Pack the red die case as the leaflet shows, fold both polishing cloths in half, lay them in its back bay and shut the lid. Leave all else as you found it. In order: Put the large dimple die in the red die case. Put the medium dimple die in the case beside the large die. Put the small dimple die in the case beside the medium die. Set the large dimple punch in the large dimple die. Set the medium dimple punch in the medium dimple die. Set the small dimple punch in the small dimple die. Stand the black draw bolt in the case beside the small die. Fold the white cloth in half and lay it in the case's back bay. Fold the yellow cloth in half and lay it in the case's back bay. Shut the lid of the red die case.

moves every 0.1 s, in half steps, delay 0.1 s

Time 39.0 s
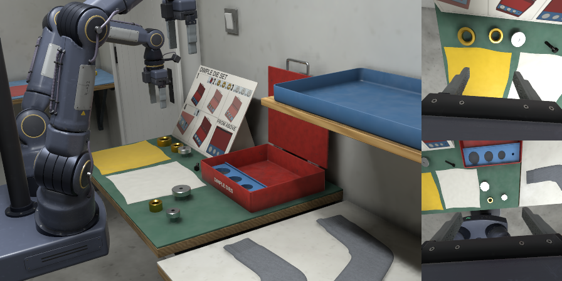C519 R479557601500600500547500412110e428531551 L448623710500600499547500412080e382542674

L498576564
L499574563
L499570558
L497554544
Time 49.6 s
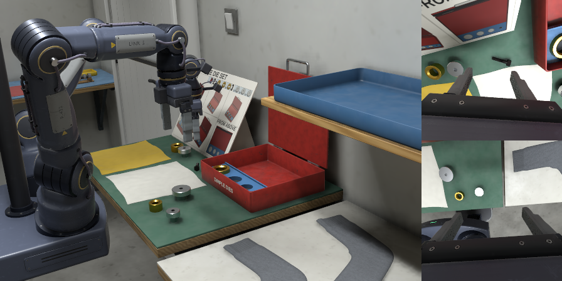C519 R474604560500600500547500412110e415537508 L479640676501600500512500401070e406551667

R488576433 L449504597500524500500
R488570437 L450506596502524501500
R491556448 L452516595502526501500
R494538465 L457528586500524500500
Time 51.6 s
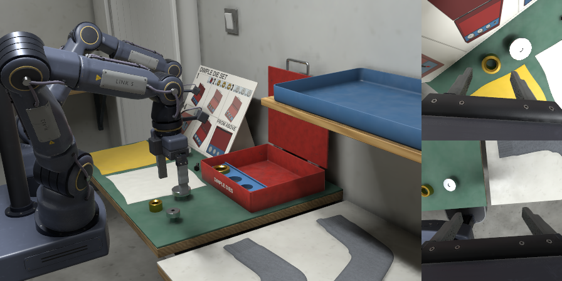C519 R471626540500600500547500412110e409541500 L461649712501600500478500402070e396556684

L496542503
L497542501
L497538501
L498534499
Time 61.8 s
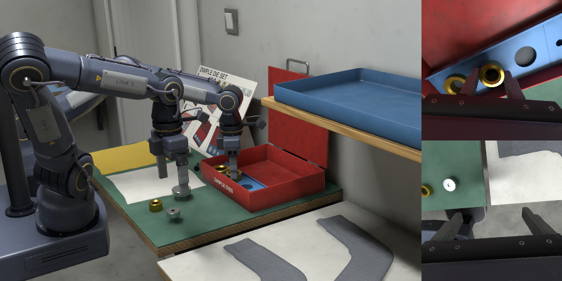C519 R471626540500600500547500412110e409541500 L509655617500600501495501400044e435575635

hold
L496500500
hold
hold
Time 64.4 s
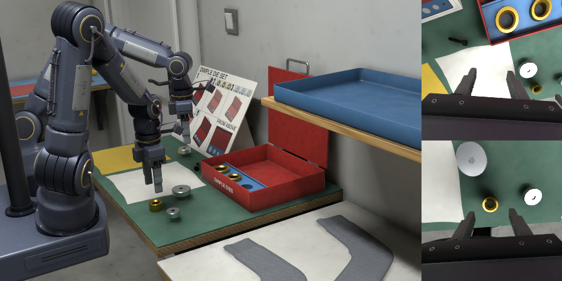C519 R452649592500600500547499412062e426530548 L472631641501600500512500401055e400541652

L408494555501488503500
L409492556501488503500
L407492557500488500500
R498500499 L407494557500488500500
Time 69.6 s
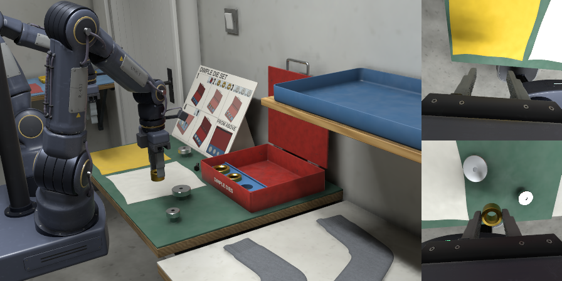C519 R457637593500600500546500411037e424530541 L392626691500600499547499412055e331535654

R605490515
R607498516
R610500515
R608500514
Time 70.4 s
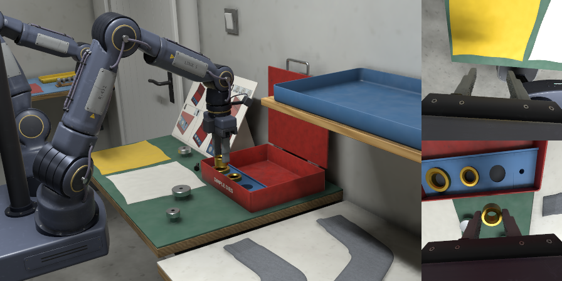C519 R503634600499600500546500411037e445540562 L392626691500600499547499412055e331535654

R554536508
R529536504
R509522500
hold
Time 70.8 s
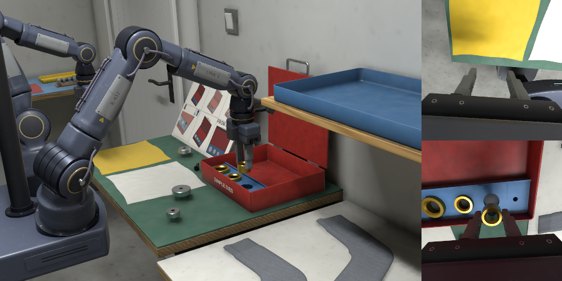C519 R517642602499600500546500411037e455548569 L392626691500600499547499412055e331536653

hold
hold
R498516499
R500536500
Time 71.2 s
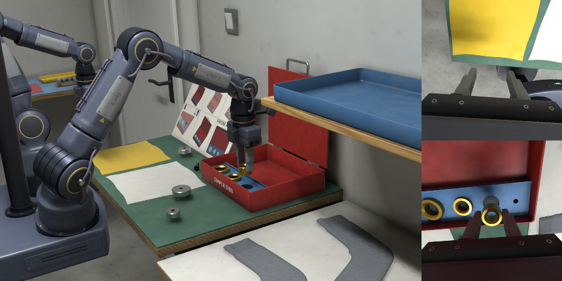C519 R517643602500600500546500411037e455548569 L392626691500600499547499412055e331536653

R500542500
R498536499
R496530498
R498524499
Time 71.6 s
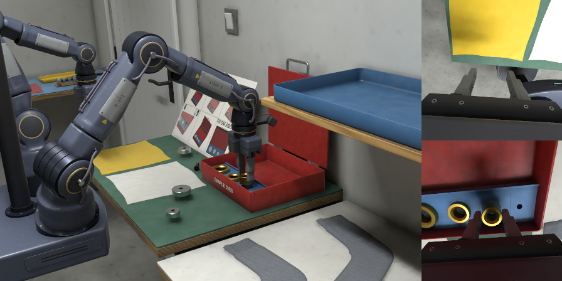C519 R517652602500600500546500411037e458552571 L392626691500600499547499412055e331536653

R498518499
R498516499
R499508497
hold
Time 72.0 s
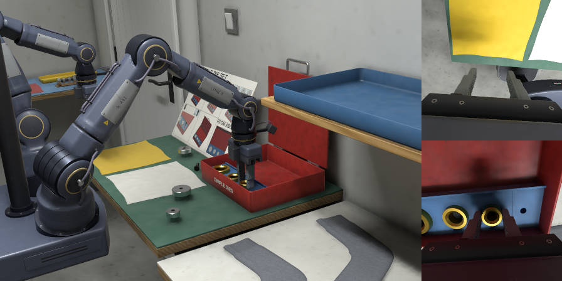C519 R517657602500600500546500411037e460553572 L392626691500600499547499412055e331536653

R498498499
hold
R498498499500500500510
hold
hold
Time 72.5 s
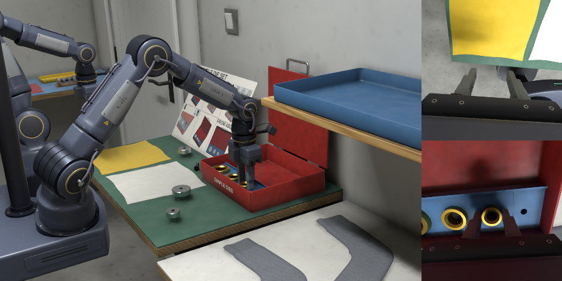C519 R517657602500600500546500411037e460554572 L392627691500600499547499412055e331536653

hold
hold
hold
R498478499
R498456499
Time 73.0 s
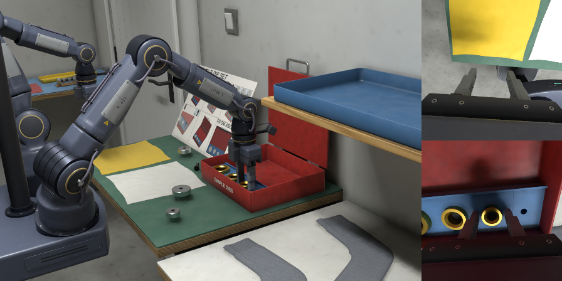C519 R517657602500600500546500411047e460554572 L392627691500600499547499412055e331536653

R494434499
R485426499500500500533
R458436503
R428458507
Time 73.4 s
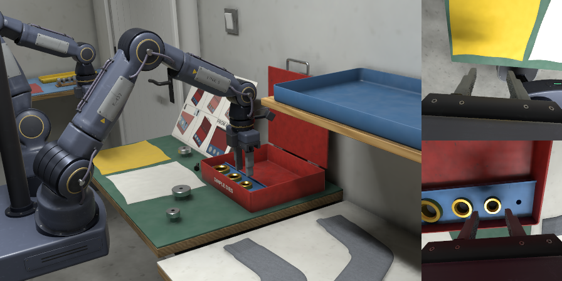C519 R515644603500600500546500411047e455548569 L392626691500600499547499412055e331536653

R409480511500498500500
R398494510
R393502509
R395506510
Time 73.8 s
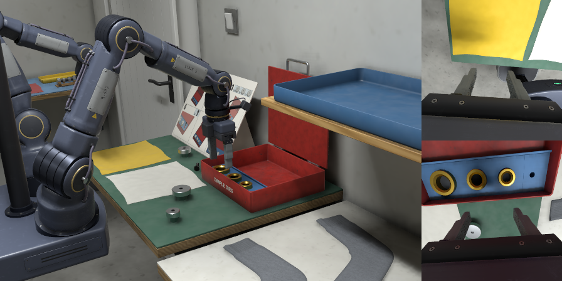C519 R497639605500600500547500412080e443539564 L392627691500600499547499412055e331536653

R400516510
R408526508
R432532505
R460530504e488498519
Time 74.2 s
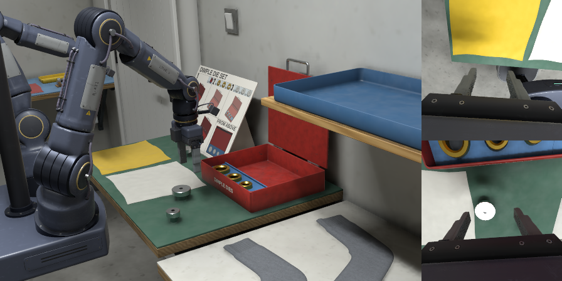C519 R475642607500600500547500412080e434535562 L392627691500600499547499412055e331535654

R481518501
hold
L499498497
R499498497
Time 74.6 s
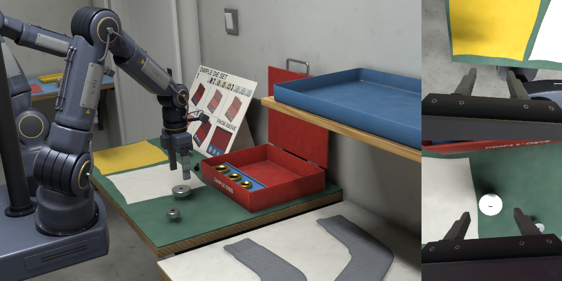C519 R470647608500600500547500412080e432535565 L392627691500600499547499412055e331535654

R499502497
R498520499
R497538501
R497544501
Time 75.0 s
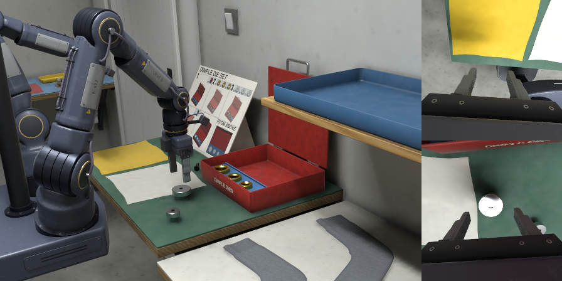C519 R470650608500600500547500412080e433535566 L392626691500600499547499412055e331535654

R500542500
R498538499
R498530499501500498460
R498518499501498498460
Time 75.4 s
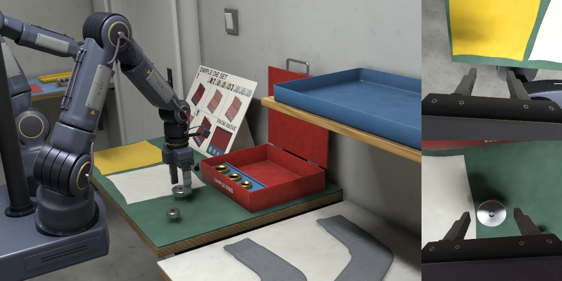C519 R470659608500600500547500412080e437539572 L392626691500600499547499412055e331535654

R499506497500498500460
hold
R499500497500502500460
R498498499500502500460
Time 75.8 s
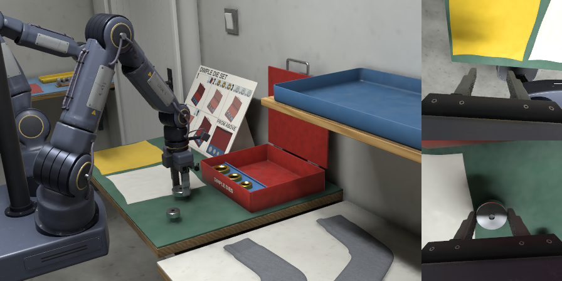C519 R470661608500600500547500412056e438540573 L392626691500600499547499412055e331535654

R499498497500500500490
R499498497500500500490
R498498499500500500490
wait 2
R499478497
R499454497
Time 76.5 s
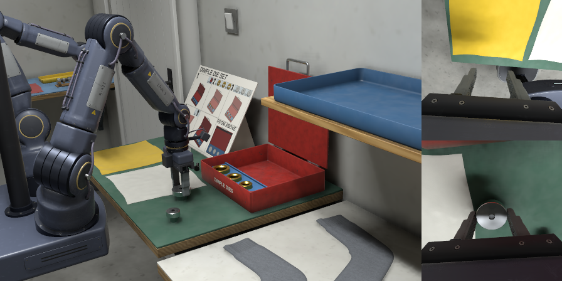C519 R470661608500600500547499412055e438540574 L392626691500600499547499412055e331535654

R500426500
R501406503
R516402513
R533416527
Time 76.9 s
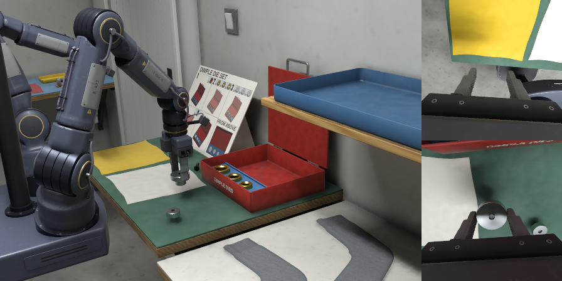C519 R470646609500600500547500412055e432535565 L392626691500600499547499412055e331535654

R555442547
R568470560
R574490566
R577498568
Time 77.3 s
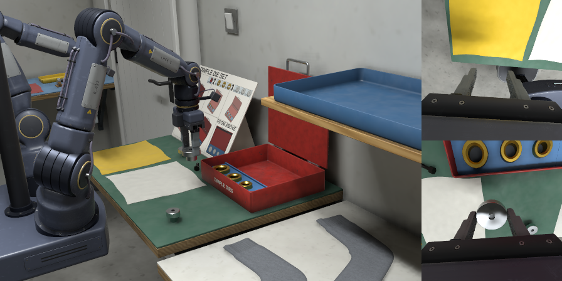C519 R481634618500600499547499412055e435537568 L392626691500600499547499412055e331535654

R569512561
R560524554
R540530537
R522530518
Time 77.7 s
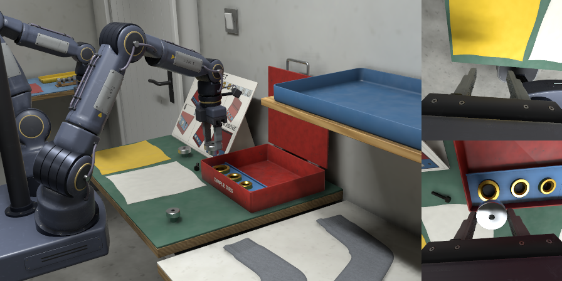C519 R496637632499600499547499412055e445547582 L392626691500600499547499412055e331535653

R509516505
R501502498
hold
hold
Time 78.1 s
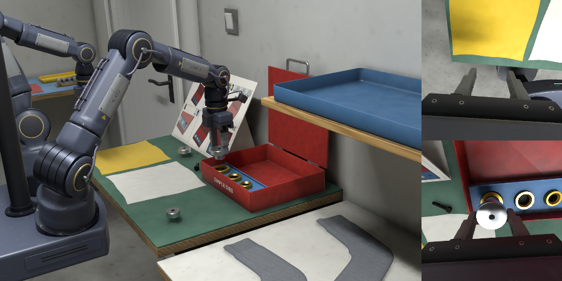C519 R499641635500600500547500412055e448551585 L392626691500600499547499412055e331535653

R499514497
R499530497
R499534497
R499528497
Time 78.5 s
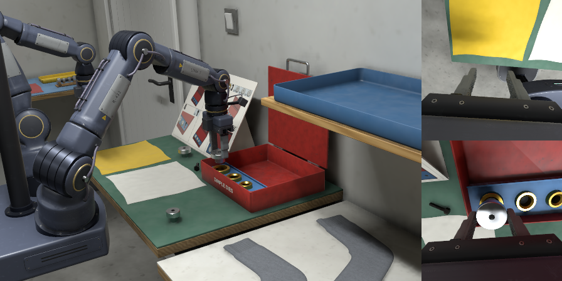C519 R499645635500600499547500412055e448552586 L392626691500600499547499412055e331535653

R499524497
R499520497
R498516499
R499516497
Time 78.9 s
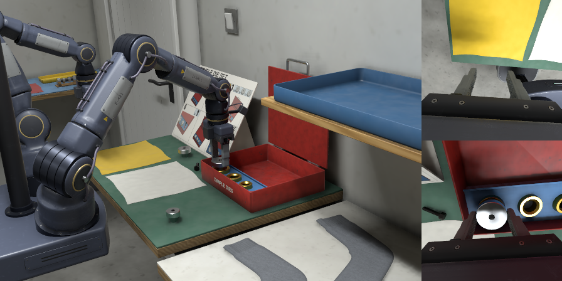C519 R499651635500600500547500412055e450554587 L392626691500600499547499412055e331535653

R499508497
hold
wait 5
R499500497500500500510
hold
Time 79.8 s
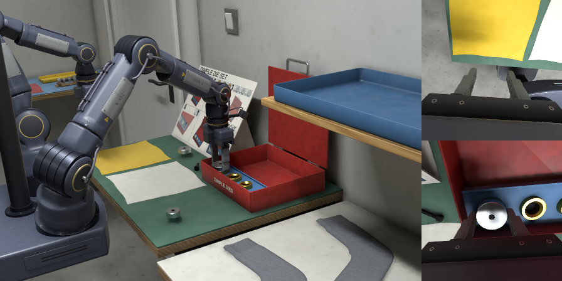C519 R499654635500600500547500412055e450555588 L392626691500600499547499412055e331535653

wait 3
R499498497
hold
hold
R499476497 L519504499501500498515
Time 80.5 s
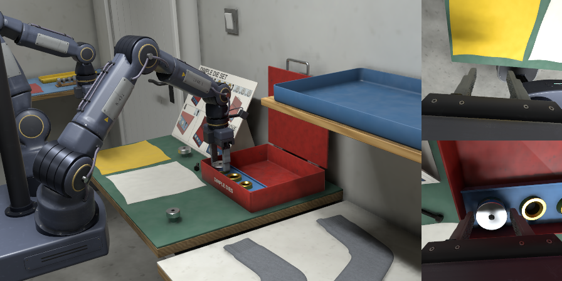C519 R499654635500600499547500412065e451555588 L392626691500600499547499412055e331535654

R499452497 L543510500
R498430495 L571516503
R496420486e476468476 L590522505502500501500
R488426462e472460463 L600524503
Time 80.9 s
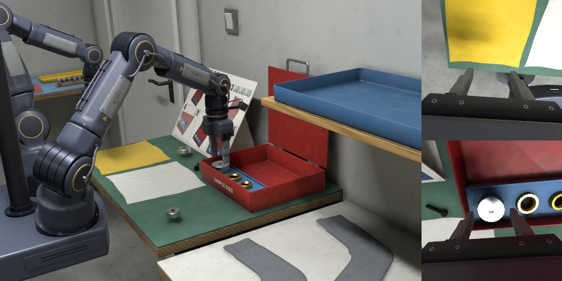C519 R499645634500600500547500412065e449552585 L401629692500600499547499412070e340534657

R480446435e472454445 L599524505
R472466411e471452431 L602524504
R470484398e470454423 L604524505
R466490392500500500500e470460419 L604526505
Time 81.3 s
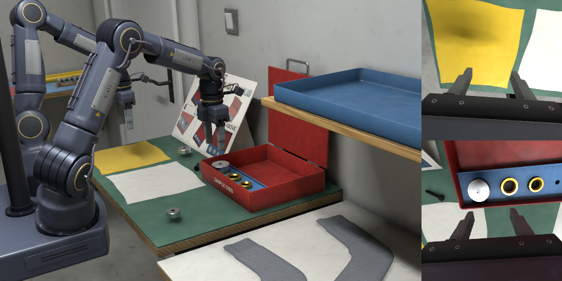C519 R496633622500600500547500412065e442542574 L423635693499600500547500412070e363534664

R466490392e470466416 L603526507
R466492392e469472418 L601524506
R466492392 L604524505
R467490395 L598524507
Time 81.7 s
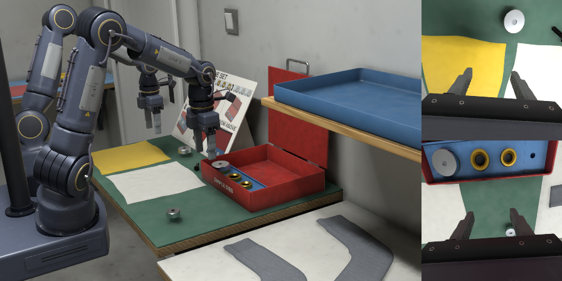C519 R489631598501600500547500412065e435534555 L446641695499600500547500412070e385540668

R469490396 L591524507
R467492395 L570518505
R467492395 L548510503
R466490394500500500500 L524502501
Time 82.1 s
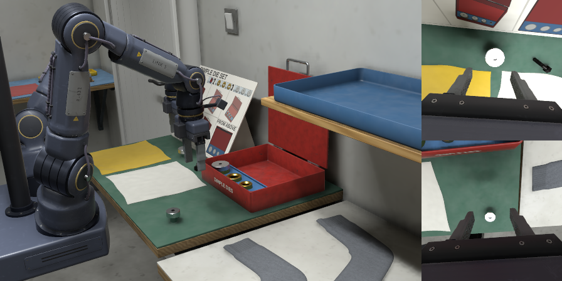C519 R482629576500600501547500412065e427531534 L466646696499600500547500412070e402549670

R467490395
R467490395 L497498501501500498500
R469492400
R476494422
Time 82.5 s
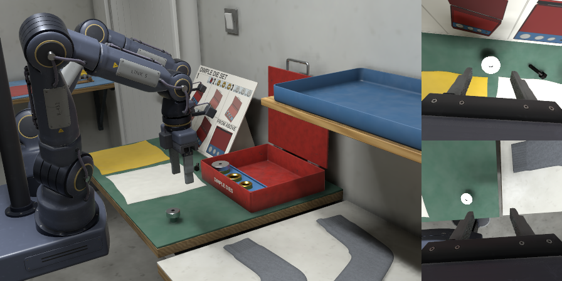C519 R475628552501600501547501412065e415535512 L469646696500600500547500412070e405551670

R483494446
R492494473
hold
R498498499
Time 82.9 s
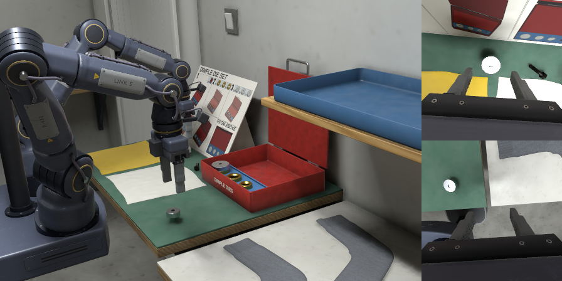C519 R471627540501600501547501412065e408540502 L469646696500600500547500412070e405551670

hold
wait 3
R499498502 L496498500
hold
hold
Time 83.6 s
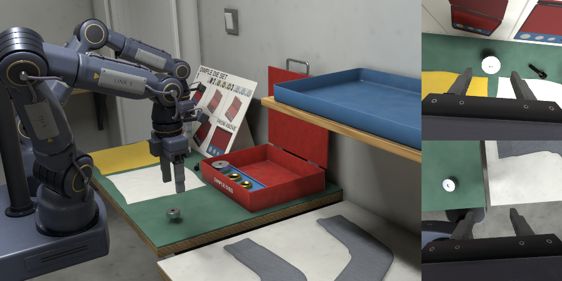C519 R471627540500600500547500412065e408539503 L469646696500600500547500412070e404551670

hold
L497520501
L496542500
R497500501 L496548500
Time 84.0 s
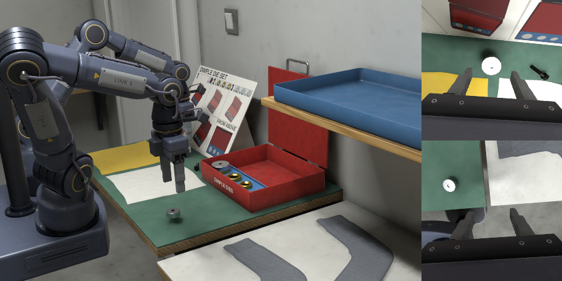C519 R471627540500600501547500412065e408539503 L469650696500600500547500412070e405552670

L497542501
L497536501
L497532501500500500460
L498518499500500500460
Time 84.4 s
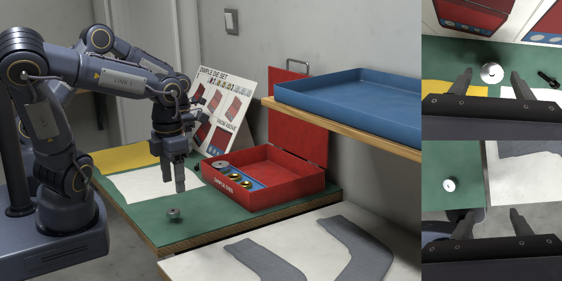C519 R471627540500600501547500412065e408539503 L468659696500600500547500412070e408555672

L498508499500500500460
L498502499500500500460
L498500499500500500460
L497498501500500500490
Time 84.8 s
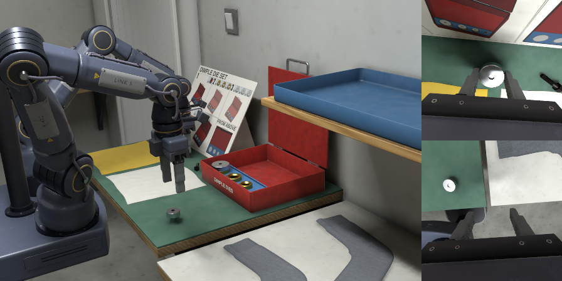C519 R471627540500600501547500412065e408539503 L468661696500600500547500412045e409557672

L497498501500500500490
L497498501498500499490
hold
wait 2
L498476499
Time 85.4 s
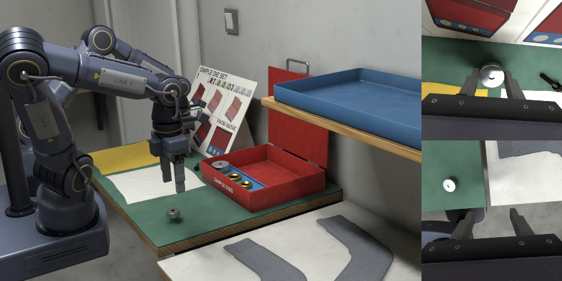C519 R471627540500600501547500412065e408539503 L468661696500600499547499412045e409557673

L498450499
L500420500
L500400496
L508396481
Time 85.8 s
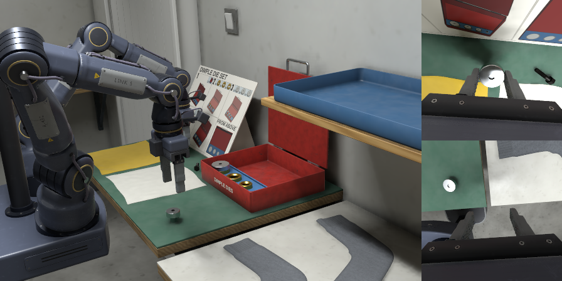C519 R471627540500600500547500412065e408539503 L468651696500600500547500412045e406553671

L518412462
L534440436
L544468412
L548488401
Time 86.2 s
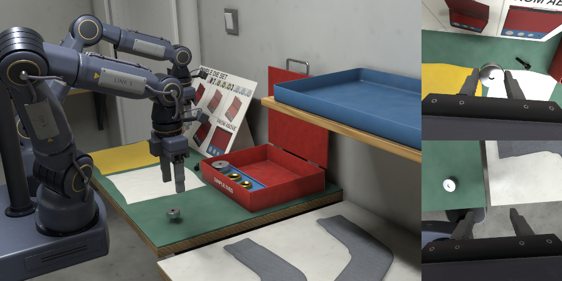C519 R471627540500600500547500412065e408539503 L473633688500600500547500412045e402547666

L548496403
L547498403
L548498401
L547498403
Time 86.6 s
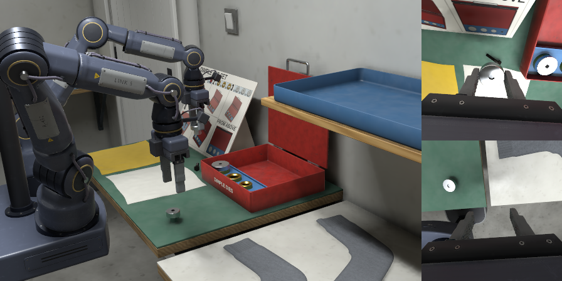C519 R471627540500600500547500412065e408539503 L484632667500600500547500412045e410549656

L549498403
L549496403
L549498403
L546500404
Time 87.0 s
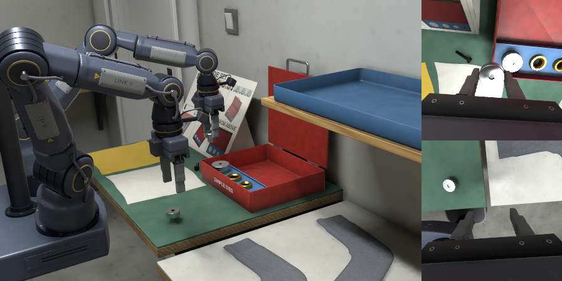C519 R471627540500600501547500412065e408539503 L495632645500600500547500412045e419554646

L546502404
L540516415
L534532427
L522540453
